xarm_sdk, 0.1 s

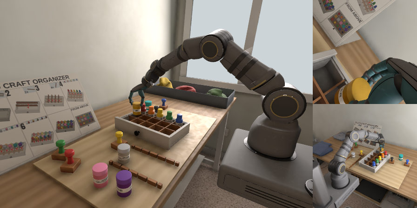R 651 -65 121, 0 0 -100, 99 17 0, 36, tips 13 15 104, 18 64 105, 3 63 105. Base. Camera 121 638 421, 48 -82 -32, -86 -52 4
arm.set_servo_cartesian([650.5, -65.5, 121.2, -179.8, -0.1, 99.7])
arm.set_gripper_position(381)
arm.move_thumb(13.3, 14.7, 104.2)
arm.move_index(17.9, 63.9, 105.5)
arm.move_middle(3.3, 62.8, 105.1)
base.move(0.0, 0.0, 0.0)

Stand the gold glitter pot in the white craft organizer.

arm.set_servo_cartesian([649.7, -64.9, 95.6, -180.5, -0.2, 99.7])
arm.set_gripper_position(227)
arm.move_thumb(15.1, 34.5, 99.4)
arm.move_index(17.4, 50.1, 102.9)
arm.move_middle(4.1, 57.2, 104.1)
base.move(0.1, 0.1, 0.0)
